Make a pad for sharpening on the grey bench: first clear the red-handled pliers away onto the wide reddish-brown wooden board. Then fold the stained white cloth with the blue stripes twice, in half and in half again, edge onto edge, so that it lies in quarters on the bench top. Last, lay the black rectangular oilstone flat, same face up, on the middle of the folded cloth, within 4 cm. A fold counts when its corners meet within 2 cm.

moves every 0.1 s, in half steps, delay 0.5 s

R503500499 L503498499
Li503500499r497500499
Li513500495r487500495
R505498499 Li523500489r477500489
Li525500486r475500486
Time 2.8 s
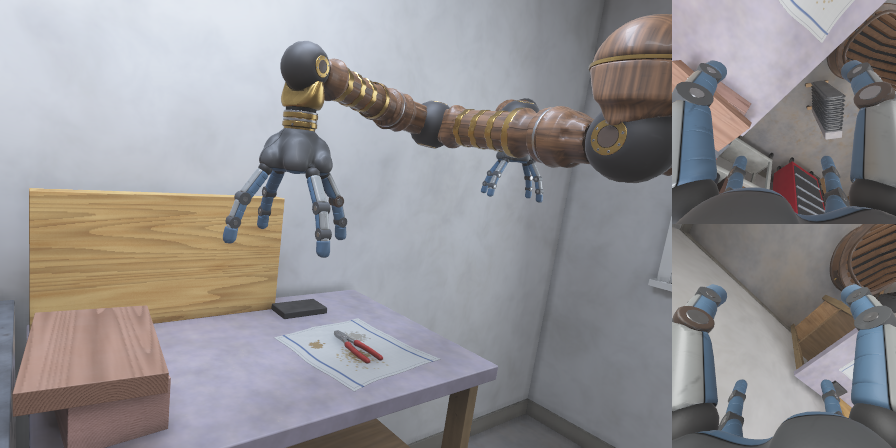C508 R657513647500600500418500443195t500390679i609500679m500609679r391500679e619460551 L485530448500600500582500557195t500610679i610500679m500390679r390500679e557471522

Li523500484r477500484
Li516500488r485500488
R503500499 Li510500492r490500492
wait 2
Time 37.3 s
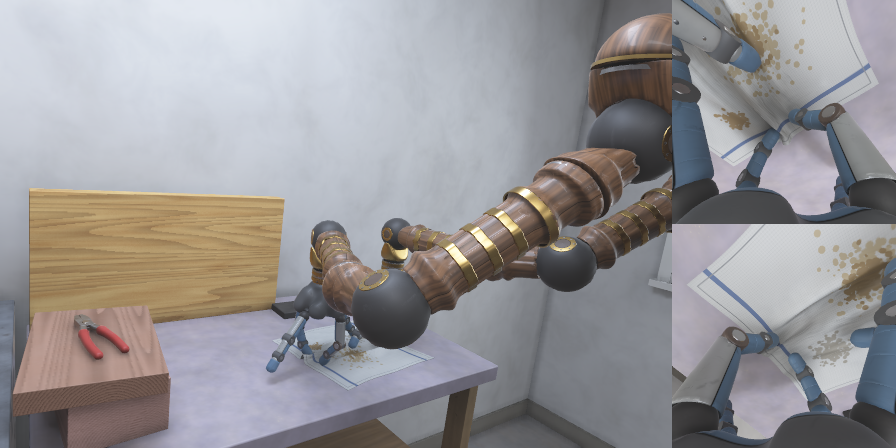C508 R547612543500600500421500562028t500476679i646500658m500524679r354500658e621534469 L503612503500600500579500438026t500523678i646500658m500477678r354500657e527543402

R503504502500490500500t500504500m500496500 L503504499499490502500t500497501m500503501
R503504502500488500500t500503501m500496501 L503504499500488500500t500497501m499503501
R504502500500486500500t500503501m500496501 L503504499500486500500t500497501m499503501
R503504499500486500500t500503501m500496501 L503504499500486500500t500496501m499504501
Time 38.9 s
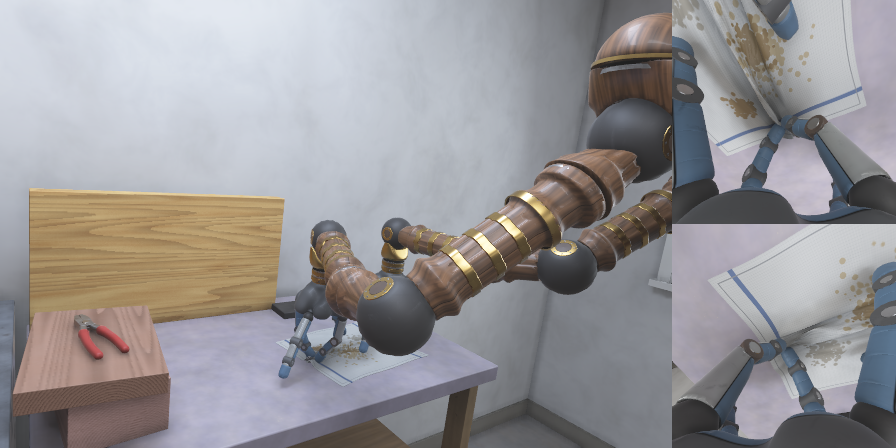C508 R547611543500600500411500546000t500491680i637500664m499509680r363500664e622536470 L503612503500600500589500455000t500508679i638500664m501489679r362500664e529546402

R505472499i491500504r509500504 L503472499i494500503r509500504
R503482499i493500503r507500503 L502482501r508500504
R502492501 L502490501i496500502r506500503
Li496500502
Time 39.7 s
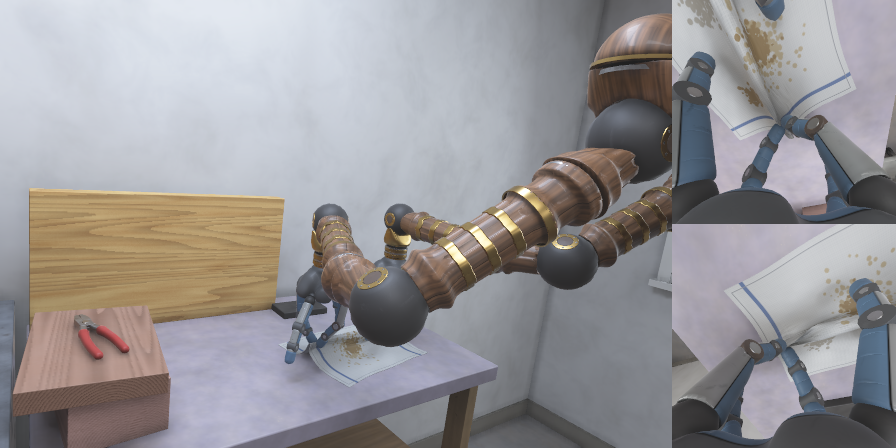C508 R548602542500600500411500546000t500492680i618500676m499509680r382500676e620533467 L503602503500600500589500455000t500508679i621500675m501489679r381500675e527542402

R502510501500510500500 L504510498500512500500
R502522501500522500500 L506520497499522502500i499500500
R502526501499526502500 L507526495499524502500
R502524501499524502500t500532476m501456462 L506524494500524500500t500470477
R502516501500514500500t500520484i507500497m501469475r493500497 L505516496t500482485i508500496m499530476r492500496
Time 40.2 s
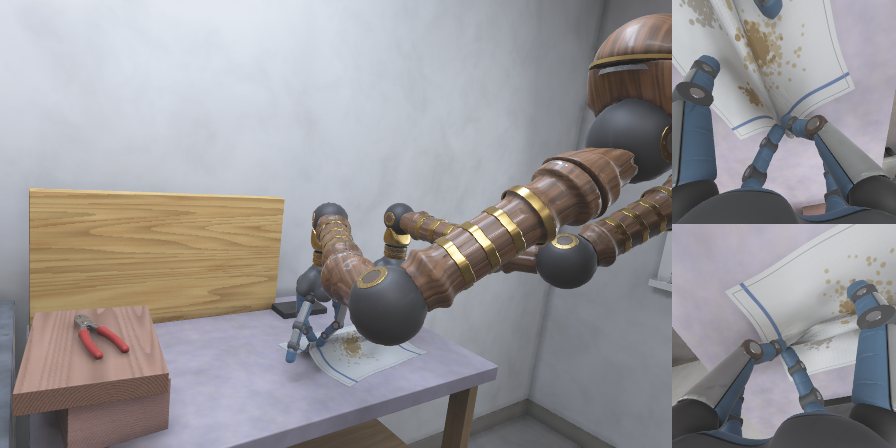C508 R548602543500600500411500546000t500492680i616500677m499509680r384500677e620533467 L502602503500600500589500455000t500508679i617500677m501489679r384500677e526542402

R502508501t500493497i517500491m501498492r483500491 L504506500502504501500t500505496i517500491m500502493r481500489
Rt500481500i523500486m501521500r477500486 L504504500t500522501i527500483m500481499r477500486
R504502500t500478500i520500487m501525500r483500489 Lt500522501i520500487m499476501r480500487
Rt500480502i515500489m500526504r485500489 Lt500521503i514500489m499475505r486500490
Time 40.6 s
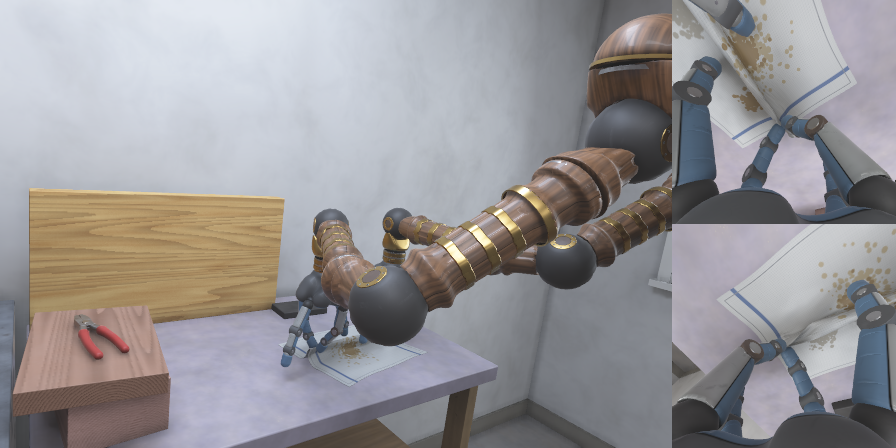C508 R547606543500600500418500557000t500492680i616500677m499509680r384500677e620533468 L503606502500600499582500443000t500508679i616500677m501489679r384500677e527542401

R503496499t500492500i509500493m500512501r490500492 L503496499t500508500i507500494m500489502r491500493
R503496499m500503501 L503498499t500502500m500497501
R503500499 Lm500501500
R503500499r498500498
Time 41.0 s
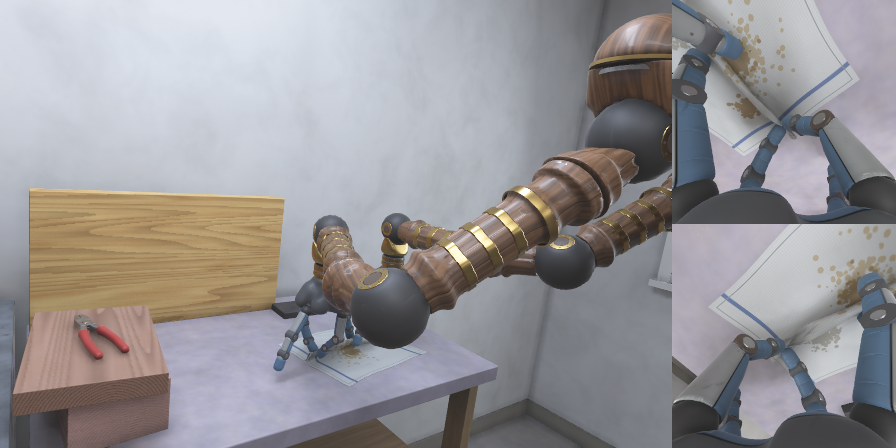C508 R547609543501600500422501562004t500486677i630500669m500509675r370500669e620533469 L503609502500600500578500438004t500513676i631500669m500490674r369500669e527542400

R503496499 L503496499
hold
hold
hold
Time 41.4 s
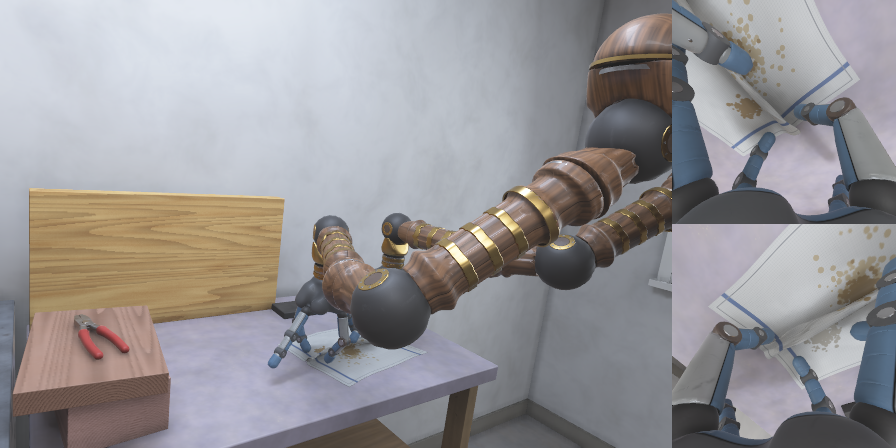C508 R547609543500600500422500562046t500468679i645500658m500533678r355500659e620533469 L503609502500600500578500438046t500533679i645500658m500467679r354500658e527542400

R506500497 L503500499
R507504495 L502504501
R506510497 L504508500
R503512499 L504510500e498498503
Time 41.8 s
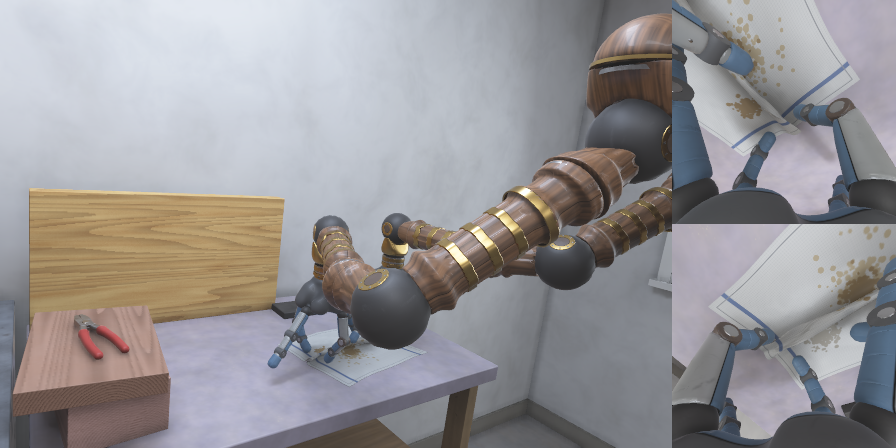C508 R547609543500600500422500562045t500468679i646500658m500532679r356500660e620534469 L503609502500600500578500438045t500532679i646500658m500468679r354500658e527542400

R503510499 L503510499
R503508499t500497500m500503500 L500506500t500503500m500497500
Rt500491500m500509500 L503504499t500509500m500491500
R503502499t500486500m500516500 L503502499500500500500t500516500m500484500
R503500499t500483500m500523500 Lt500523500m500479500
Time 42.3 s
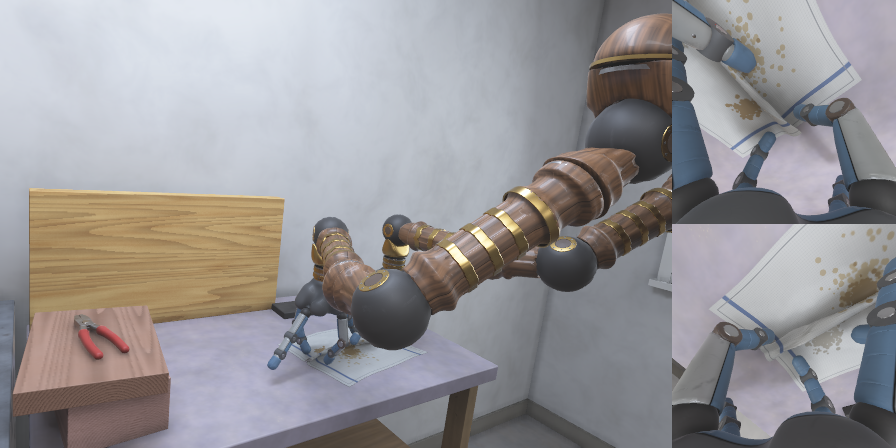C508 R548610543500600500422500562045t500468679i646500658m500532679r356500660e621534468 L503610502500600500578500438045t500532679i646500658m500468679r354500658e528543400

Rt500480500m500529499 L503500499t500528500m500474500
Rt500478500m500532499 Lt500530499m500470500
Rt500481500m500533497 Lt500525498m500472499
Rt500482500m500529497 Lt500513499m500478499
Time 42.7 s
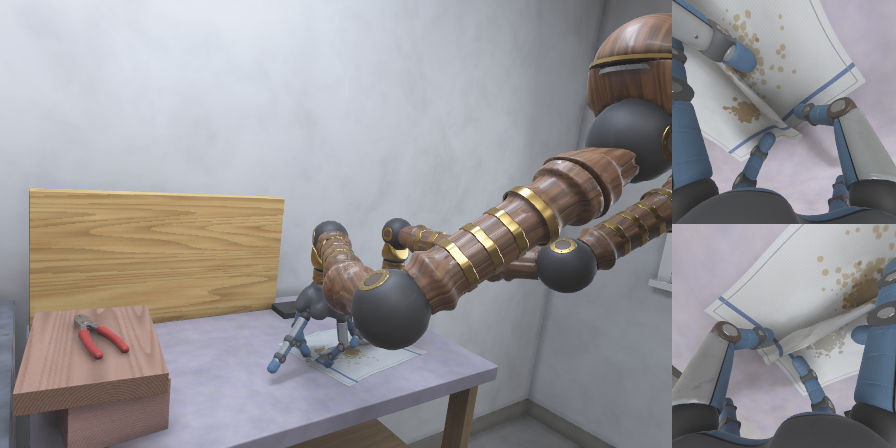C508 R548612543500600500422500562049t500465679i646500658m500533678r356500660e621535469 L503612502500600500578500438048t500534678i646500658m500466678r354500658e528543400

Rt500487500m500514499 Lt500495501
Rt500490500m500495503 Lt500488502m500494500
Rt500497500m500486503 Lm500500501
Rt500504500 Lt500491500i498500502m500516501r501500501
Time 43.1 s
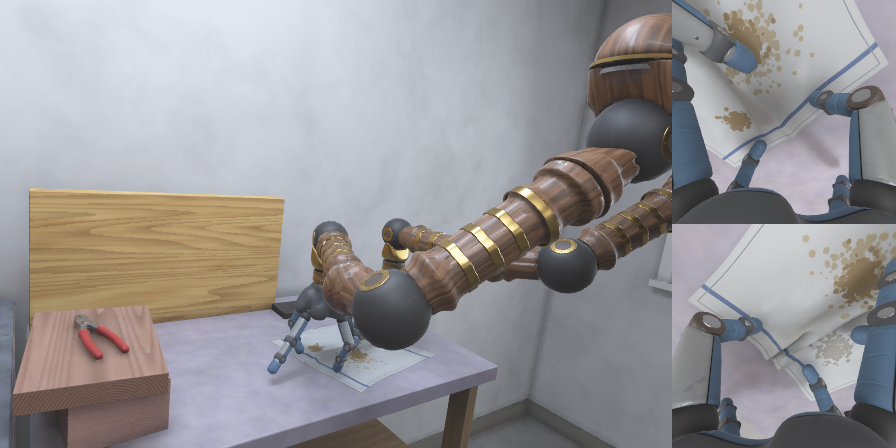C508 R548612542500600500422500562091t500445679i646500658m500556678r356500660e622535469 L503612502500600500578500438094t500560678i646500658m500446678r354500658e528543400

Rt500512500i499500501m500484501r499500499 Lt500480496i494500505m500539495r504500504
Rt500527497i496500504m500467496r503500502 Lt500468491i492500506m500555486r508500507
Rt500536492i492500507m500453488r507500505 Lt500470491i492500506m500545486r509500508
Rt500529493i491500507m500463490r509500507 Lt500511504i505500496m500486505r496500496
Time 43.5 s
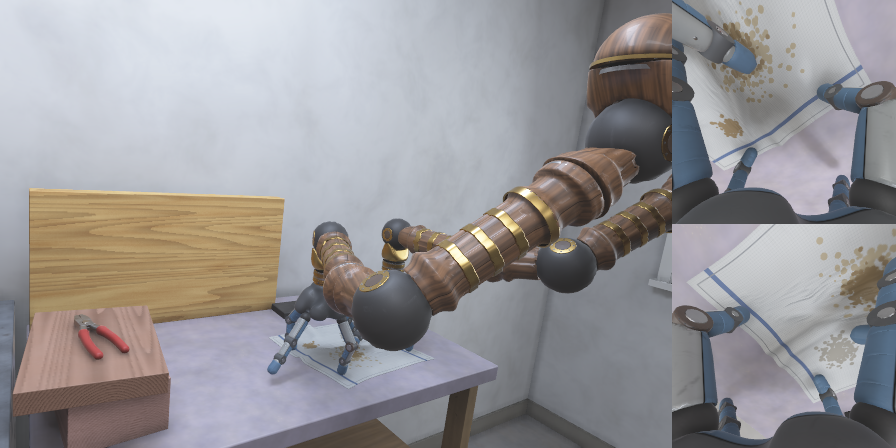C508 R548612542501600500422501562142t500425679i646500658m500586676r356500660e621535469 L503612502500600500578500438132t500573678i646500658m500422677r354500658e528543400

Rt500491503i504500496m500513504r497500497 L503498499t500527508i507500495m500465511r493500494
Rt500474506i507500494m500533509r492500493 Li507500494
Rt500470506m500537508r489500492 L503496499t500513502
Rt500484501r492500494 L503500499t500506500m500490501
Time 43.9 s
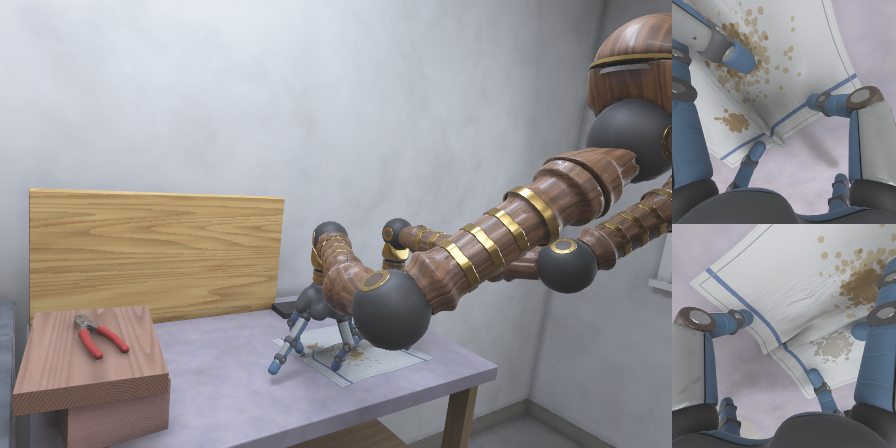C508 R547612543500600500422500562110t500435678i645500659m500565678r358500661e622535468 L503612502500600500578500438075t500549675i641500662m500454674r358500661e528543400

Rm500515500r494500495 Lt500504500i505500496m500493501
Rm500510500r494500494 Li505500496m500493501
Rm500508500
Rm500506500 Lt500503500m500493501
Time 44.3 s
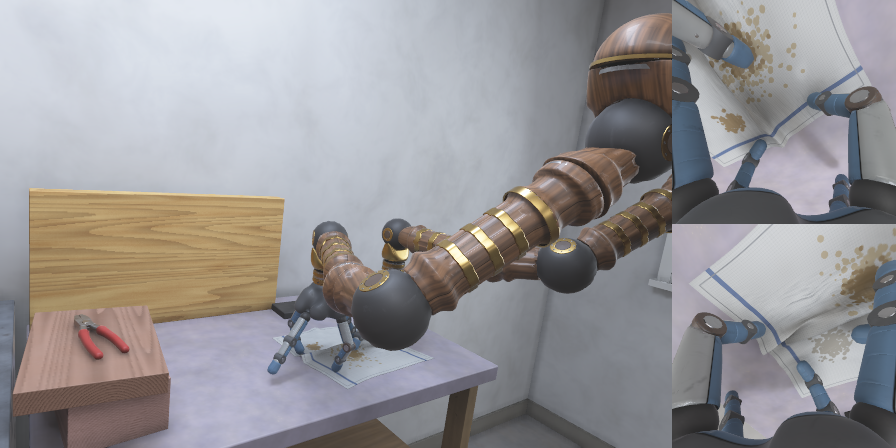C508 R548612542500600500422500562086t500445678i643500660m500551677r366500668e622535469 L503612502500600500578500438098t500560679i646500658m500443678r355500658e528543400

Rm500504500 Lm499493501
Rm500502500 Lm499492501
hold
Rm500499501
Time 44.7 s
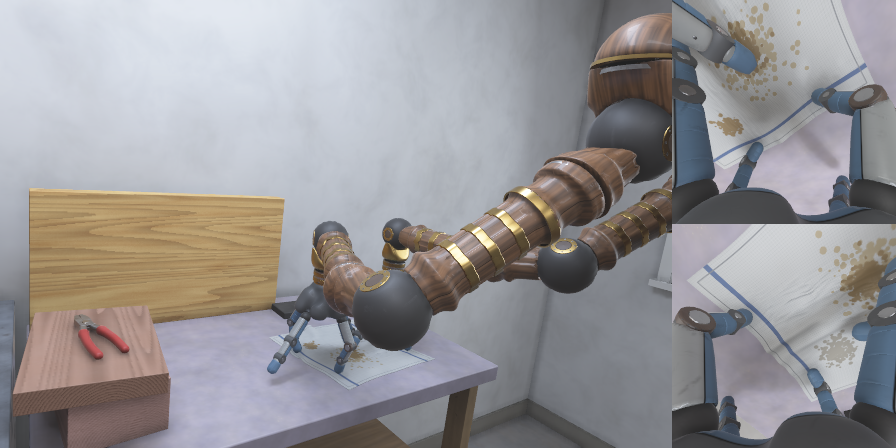C508 R548612542500600500422500562121t500429679i646500657m500570679r359500662e622535469 L503612502500600500578500438107t500565679i642500661m500438678r354500658e528543400

R503498499t500497500m500502501 Lt500506500m500489501
R503490499 L503492499t500507500m500488501
R503482499t500503500m500498500e490486501 L503482499t500500501m500498501
R503472499t500510500m500490500 L502470501t500489501m500511500
R503466499t500512500m500489500 L503464499t500488500m500511499
R504464500t500512500m500488500 L504466500t500488499m500512499
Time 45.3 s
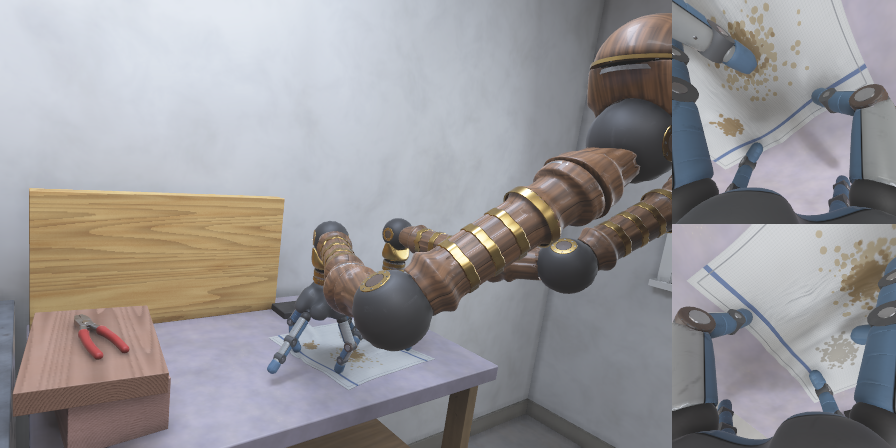C508 R548612542500600500422500562127t500429679i646500657m500575678r354500657e622535468 L503612502499600500578501438109t500565679i646500658m500436678r354500658e528543400

R503470499t500512500m500488500 L504470500m500512500
R503484499t500511500m500488500 L503482499t500495500
R503494499t500505500m500488500 Lt500496500m500505500
Rt500503500m500494500 L503498499t500495499m500508498
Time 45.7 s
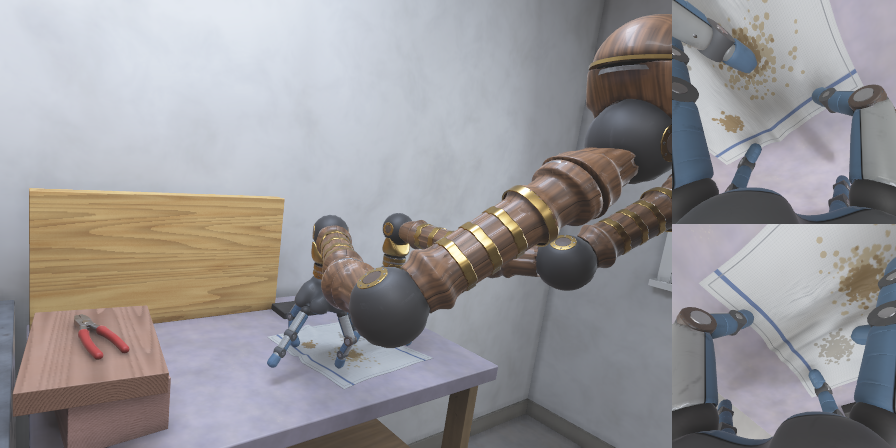C508 R547608543500600500422500562123t500431679i646500657m500574679r354500657e621533467 L503608502500600500578500438114t500566679i646500658m500432679r354500658e527542400

Rm500499500 Lt500483495i496500503m500524492r504500503
R503502499t500511497i498500502m500487496r502500502 L502500501t500497500i500500499m500503500r501500500
R496514502500506500500t500504500i499500500m500494500r499500500 L492510509500506500500t500498500i499500501m500504500r501500500
R492526507500512500500t500503500 L483520518500510500500t500505503i503500498m500491504r497500497
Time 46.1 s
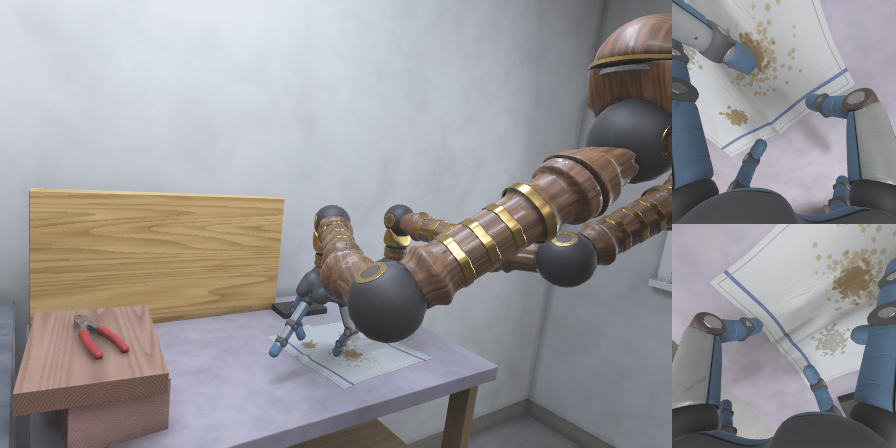C508 R548603543500600500422500562094t500446679i646500657m500559679r354500657e620532467 L503603502500600500578500438088t500554678i646500658m500446679r354500658e526540400

R492528507t500502500m500496500r500500501 L483526518500508500500m500495502e490494522
R497526505501504503500t500514496i499500500m500481494r505500504 L489528512500506500500r498500499
R502522501t500502500i505500496m500495499r501500501 L497526505
R504518498t500496502i508500493m500504502r499500499 L503522499
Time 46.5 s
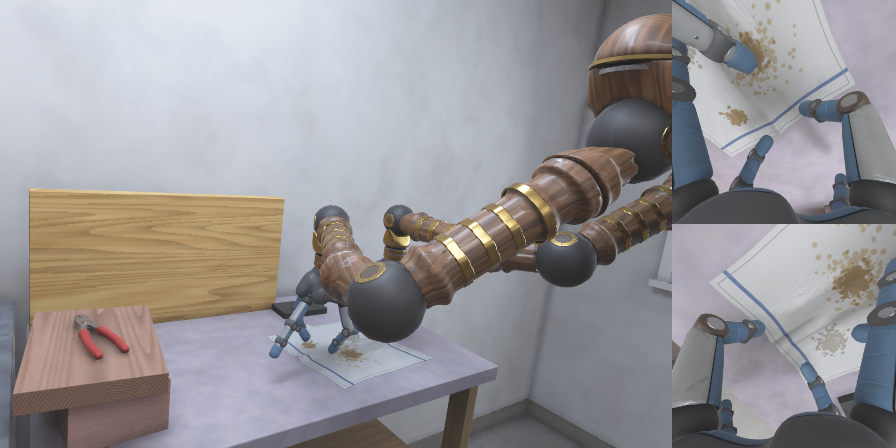C508 R547603542500600500422500562082t500451678i646500658m500552679r355500657e620532467 L503603502500600500578500438060t500542676i643500660m500462675r357500660e526540400

R504510498500500500500 L503510499
Rt500500501i504500496m500501502 L501502498t500497500m500503500
R502502501t500504501m500497501 L501504498t500495500m500504500
Rt500505500m500496500r497500497 L503504499
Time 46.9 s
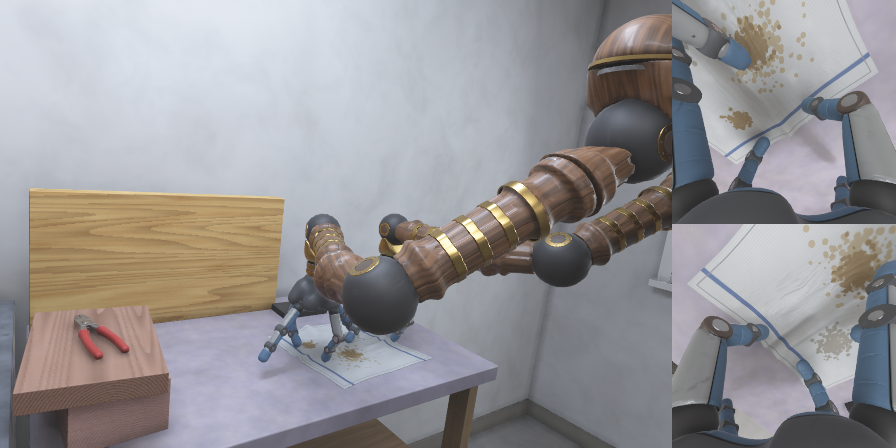C508 R545609544500600500426500567064t500458677i640500663m500542677r355500659e620533470 L499609506501600500574499433073t500547679i646500658m500454679r354500657e524539404

R503504499t500505500m500495500 L503504499t500495500m500504500
Rt500505500m500495500 Lt500496500m500504500
Rt500505500 Lt500496501m500503501
Rt500504500m500496500 Lt500496500m500503501
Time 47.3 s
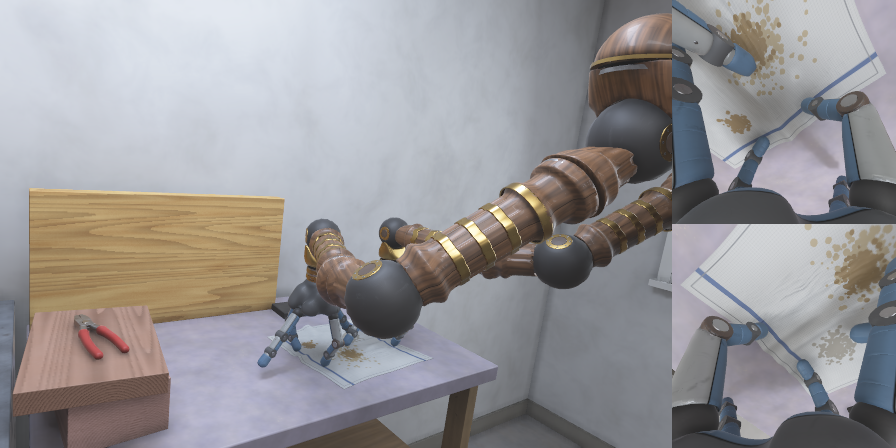C508 R546612544500600500426500567067t500456679i646500657m500543678r357500660e620534471 L499612506500600500574500433073t500546679i645500658m500453678r354500657e525541405

Rt500505500m500496500 Lt500496500m500503501
Rt500504500 Lt500495500m500504500
Rt500504501m500497501 Lt500496500m500504500
Rt500504501m500497501 Lt500496500m500504500
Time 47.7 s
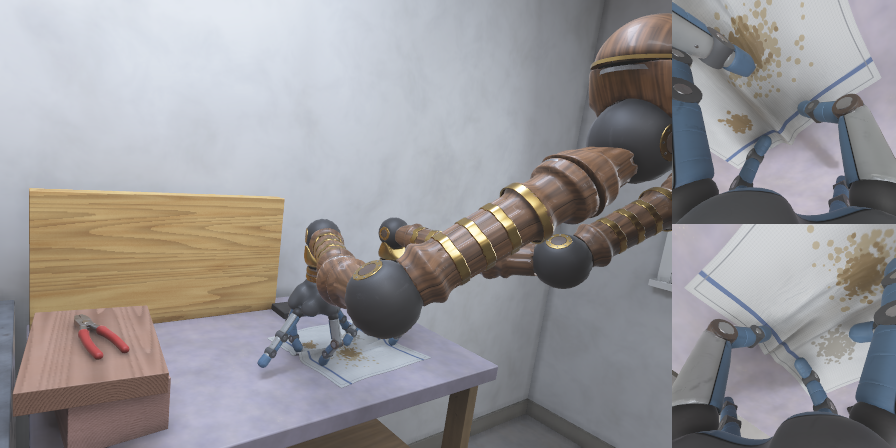C508 R545612544500600500426500567054t500463679i646500658m500537678r358500661e620534471 L499612506500600500574500433061t500540678i645500658m500459678r354500657e525541405

Rt500504501m500496501 Lt500496501m500503501
Rt500505500m500495500 Lt500496501m500503501
Rt500505500m500495500 Lt500496501m500503501
Rt500505500m500495500 Lt500495500m500504500
